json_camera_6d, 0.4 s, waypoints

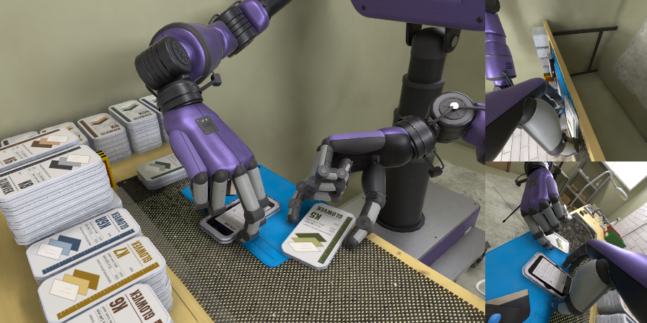R -34 114 783, 1 89 45, 68 33 -66, 100, tips 27 21 218, 41 148 219, 11 148 219, -18 74 101, -39 71 91. L 165 129 758, -47 82 -32, 81 27 -51, 70, tips 25 -16 218, 25 -147 219, 11 -78 114, -18 -74 102, -38 -72 92. Camera 1288, -6 -86 -51
{"right": {"position": [-0.034, 0.114, 0.783], "rotation": [0.737, -0.308, 0.601, 0.675, 0.328, -0.661], "gripper": 0.100, "thumb": [0.027, 0.021, 0.218], "index": [0.041, 0.148, 0.219], "middle": [0.011, 0.148, 0.219], "ring": [-0.018, 0.074, 0.101], "little": [-0.039, 0.071, 0.091]}, "left": {"position": [0.165, 0.129, 0.758], "rotation": [0.335, 0.504, 0.796, 0.815, 0.269, -0.513], "gripper": 0.070, "thumb": [0.025, -0.016, 0.218], "index": [0.025, -0.147, 0.219], "middle": [0.011, -0.078, 0.114], "ring": [-0.018, -0.074, 0.102], "little": [-0.038, -0.072, 0.092]}}

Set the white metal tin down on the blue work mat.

{"right": {"position": [-0.034, 0.111, 0.783], "rotation": [0.737, -0.308, 0.601, 0.675, 0.329, -0.660], "gripper": 0.112, "thumb": [0.025, 0.009, 0.218], "index": [0.041, 0.148, 0.219], "middle": [0.011, 0.148, 0.219], "ring": [-0.017, 0.072, 0.111], "little": [-0.038, 0.069, 0.100]}, "left": {"position": [0.164, 0.127, 0.757], "rotation": [0.338, 0.504, 0.795, 0.815, 0.267, -0.515], "gripper": 0.072, "thumb": [0.027, -0.016, 0.218], "index": [0.026, -0.151, 0.219], "middle": [0.011, -0.077, 0.129], "ring": [-0.017, -0.069, 0.112], "little": [-0.037, -0.069, 0.104]}}
